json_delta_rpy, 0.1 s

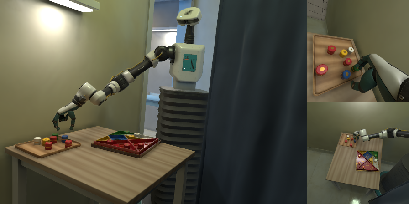R 353 -687 875, -1 1 -100, 17 -98 -1, 46, tips 15 16 124, 24 77 125, 7 78 126, -10 40 66, -21 39 59. Base. Camera 1532 -345 1206, -99 9 -14, 8 99 9

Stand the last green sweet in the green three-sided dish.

{"arm": {"position": {"x": 0.3, "y": -12.4, "z": -4.9}, "rotation": {"roll": 0.1, "pitch": -0.2, "yaw": -1.2}}}
